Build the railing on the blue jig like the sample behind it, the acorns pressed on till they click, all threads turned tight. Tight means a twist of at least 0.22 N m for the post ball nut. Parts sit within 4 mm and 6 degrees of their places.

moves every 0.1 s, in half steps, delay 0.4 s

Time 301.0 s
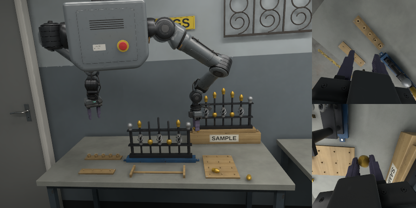C513 R555623614497600500488499599025e581519553 L399592602490598518587500549044e351474600

R398432503503526541500e500508464
R398430503505526542500e496514453
R400430497508524542500
R404430493509522540500
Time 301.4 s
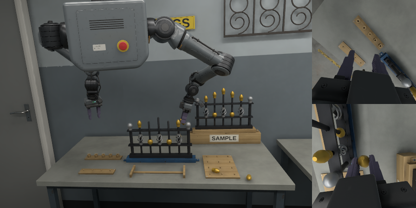C513 R533609614467594503506499600025e582517550 L399592602491598518587500549044e351474600

R412440479510520536500
R430452462509518530500
R454470448507514523500
R477490436504508514500
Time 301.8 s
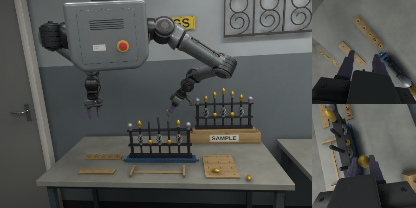C513 R511593614442580515524500597025e582519540 L399592602491598518587500549044e351474600

R491506444502504507500
R495516468
R499514489
R500508497
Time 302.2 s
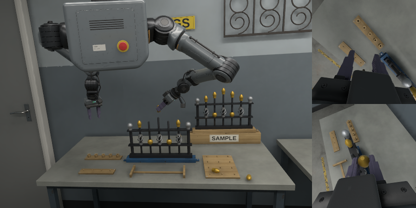C513 R498585604430566527536500593025e579521523 L399592602491598517587500549044e351474600

hold
hold
hold
R500506500502500501500
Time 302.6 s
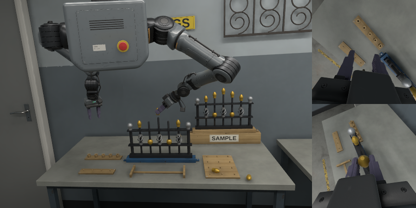C513 R497587598429565528537500593025e577520514 L399592602490598518587500549044e351474600

R499514502
R499516502
R500516500
R501516498
R500516500
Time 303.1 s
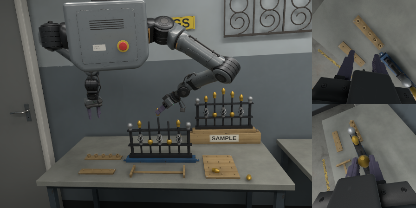C513 R497588598429564528537500593025e576520514 L399592602490598518587500549044e351474600

R500514500
R503512500498500499500
R504512498
R505514494498500496500
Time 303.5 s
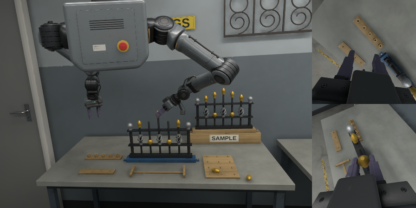C513 R497592598429564528537500593025e575522514 L399592602490598518587500549044e351474600

R506516492497500495500
R505520491495500493500
hold
hold
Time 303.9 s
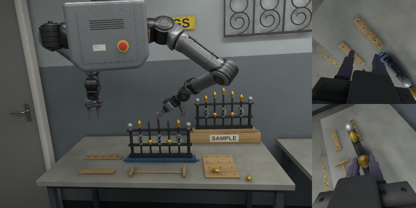C513 R497594598428564528537500593025e575523515 L399592602490598518587500549044e351474600

R501514496498500496500
R500510497
R498506499498502499500
R498504499
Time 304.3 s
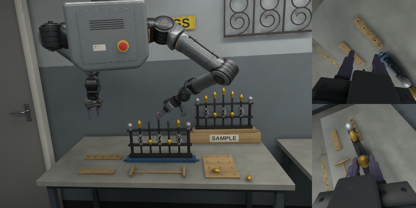C513 R497594598429564528536500593025e575522514 L399592602491598518587500549044e351474600

R498502499500500500500
hold
hold
R500504500498500499526
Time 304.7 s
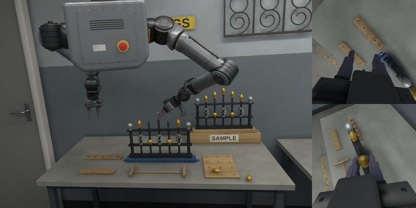C513 R497594598429564528537500593025e575523514 L399592602490598518587500549044e351474600

hold
hold
R501504498500500500500
hold
hold
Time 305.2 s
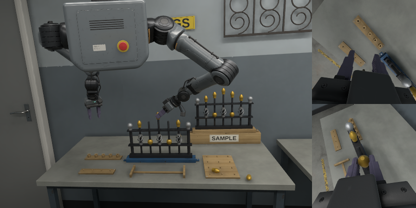C513 R497594598429564528537500593025e575523515 L399592602490598518587500549044e351474600

R501496498
R509486495
R520474491
R530464478
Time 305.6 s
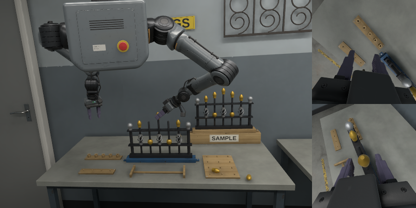C513 R497594598429564528537500593051e575523515 L399592602490598518587500549044e351474600

R531460464
R524476447498502499500
R519500438497506498500
R535532436495508493500e471480431
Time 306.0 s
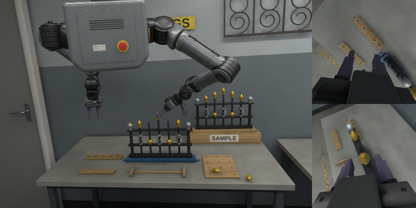C513 R500590597429564528537500593051e576520513 L399592602491598518587500549044e351474600

R561554439495512491500e443506421
R579568443492514491500e420530421
R586574446492514491500e412546440
R589574453493514489500e414552460
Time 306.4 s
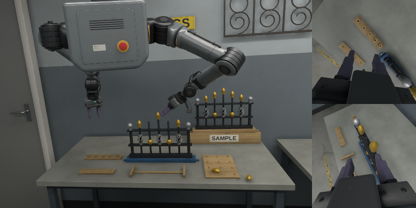C513 R506587585431566529539501592051e577510502 L399592602491598517587500549044e351474600

R590576454493514489500e435544479
R589576453493514492500e468522495
R590574454495514491500e495508503
R593574457493516489500
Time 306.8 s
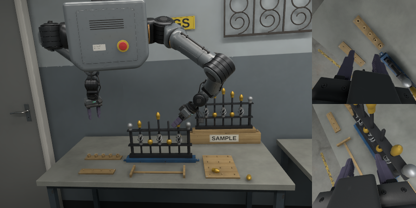C513 R524602572439572532549503587051e562515486 L399592602490598518587500549044e351474600

R592574455493516489500
R592574455495516491500
R590576454495516491500
R588574457497514490500
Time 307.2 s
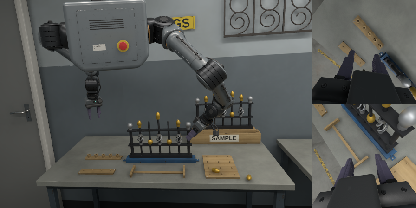C513 R543618562448578535558503581051e553521484 L399592602490598518587500549044e351474600

R584574459497512490500
R565566467497508495500
R542556480497504498500
R519542492498502499500
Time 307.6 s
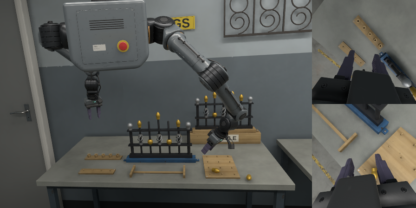C513 R563635552457582538568502573051e556523489 L399592602491598518587500549044e351474600

R503532500
R498518503
hold
hold
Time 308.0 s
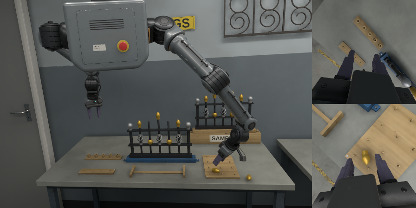C513 R575647547461583539571500570051e561529501 L399592602491598518587500549044e351474600

R500500497
hold
hold
hold
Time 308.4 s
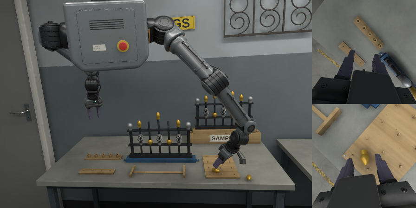C513 R576651547462584539572500570051e562531505 L399592602490598518587500549044e351474600

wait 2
R495514503498500499500
R492530507
R488538511498500499500
R490540513
R493534509
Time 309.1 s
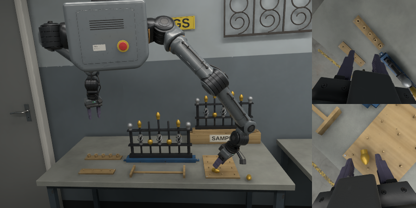C513 R575651547462584539572500570051e562531505 L399592602490598518587500549044e351474600

R494524508
R498512503
hold
hold
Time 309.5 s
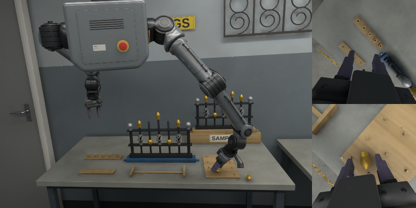C513 R574658548462584538572500570051e561536513 L399592602490598518587500549044e351474600

hold
R500500500500500500460
R500500500500500500460
R500500500501500498460
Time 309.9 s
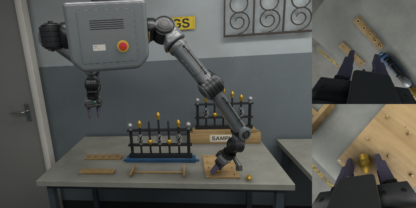C513 R572662550463585538572500570051e560538518 L399592602490598518587500549044e351474600

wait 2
R500500500500500500460
R500500500499500502472
hold
R500498500
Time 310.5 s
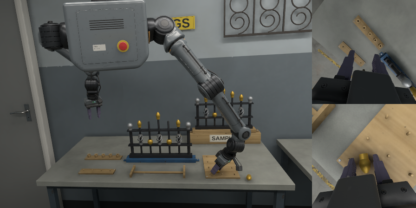C513 R572662549463585538572500570034e560538517 L399592602490598518587500549044e351474600

R500486500
R497472500
R486454504497496498500
R472438513495488493500
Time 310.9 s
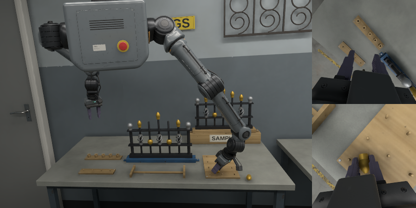C513 R572662550463585538572500570025e560538518 L399592602490598518587500549044e351474600

R460436515490470487500
R455444518487456482500
R455450521487448477500
R455454518487446474500
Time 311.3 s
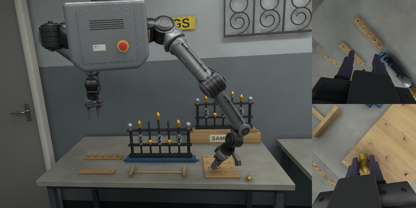C513 R571657550463585536571501571025e559535507 L399592602491598517587500549044e351474600

R458458518488448473500
R459458519492448471500
R461456520495448471500
R461456520498448470500
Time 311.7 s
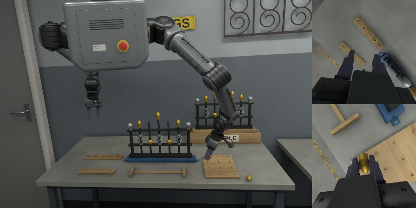C513 R561643554469594515543500591025e561525496 L399592602490598518587500549044e351474600

R461458523501446470500
R463458524504448470500
R463456527508448471500
R463456527510448472500
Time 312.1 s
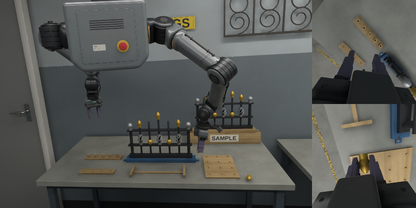C513 R552633558489599501504500600025e567519496 L399592602490598518587500549044e351474600

R464460525511452476500
R464462525512458479500e555466572
R470466522512462482500
R475472521511468486500
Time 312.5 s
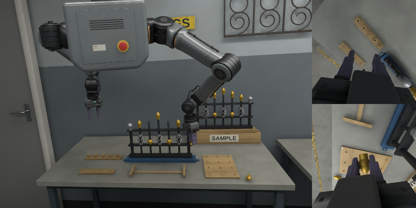C513 R544624563511599505464499593025e572516500 L399592602490598518587500549044e351474600

R478476515512474489500
R479476514512476489500
R480476515512474489500
R478474515513470490500e474550513
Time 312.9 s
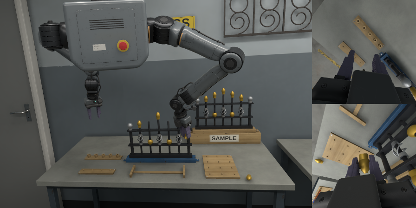C513 R536616568522596518436500577025e583510515 L399592602490598518587500549044e351473600

R475472516516468490500e467552489
R472470519517466488500e464546469
R465464528521458486500e465532447
R457456532527452486500e474514436
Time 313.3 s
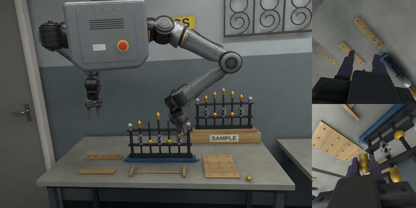C513 R531611572525592531422499563025e585513529 L399592602490598518587500549044e351474600

R453452537532448489500e491490450
R452452541531448494500e512476484
R454456545530450498500
R459462549528454500500
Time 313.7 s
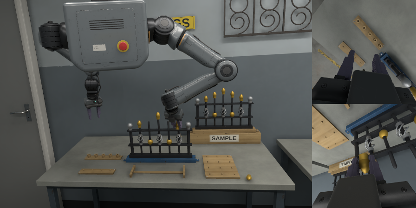C513 R524603577520584551407500538025e578522523 L399592602490598518587500549044e351474600

R475476557520464501500
R491494559512476502500
R499508543506488502500
R501516518
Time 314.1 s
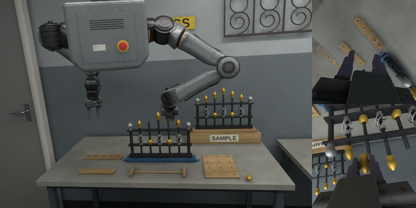C513 R514593586501569572400500501025e579518519 L399592602490598518587500549044e351474600

R499512504
R502504501
hold
hold
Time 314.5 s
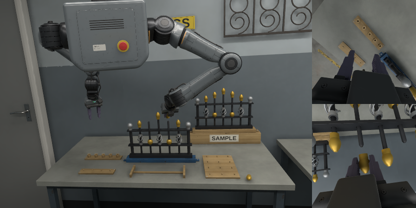C513 R512593596489563577401500486025e584514528 L399592602490598518587500549044e351474600

R500508500501500498500
R502516501
R500518500
R501516498
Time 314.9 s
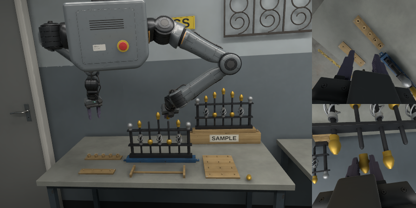C513 R512594597489563577401500486025e584514528 L399592602490598518587500549044e351474600

R500516500
R500516500
R500514500
R501514496498500499500
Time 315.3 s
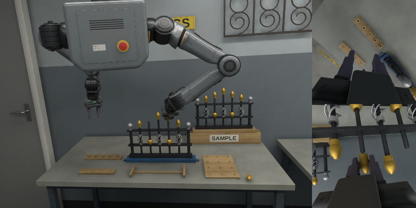C513 R512597597489563577401501486025e583516528 L399592602490598518587500549044e351474600

R502512494496500499500
R500516490494498498500
R500520490492498497500
R499522489
